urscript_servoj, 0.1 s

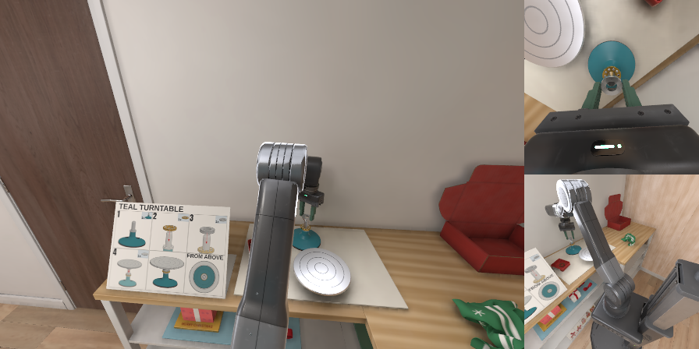R joints 20 46 56 0 78 30, 619 -268 1044, 0 0 -100, 76 65 0, 39. Torso joints 478. Base. Camera -76 -10 1554, 91 -9 -41, -10 -100 0
servoj([0.3422, 0.8009, 0.9839, 0.0000, 1.3595, 0.5202])
rq_move(165)
set_torso([0.478])
set_base([0.000, 0.000, 0.0000])

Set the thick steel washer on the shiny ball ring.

servoj([0.3419, 0.8038, 0.9874, 0.0002, 1.3531, 0.5207])
rq_move(187)
set_base([0.000, 0.000, 0.0003])
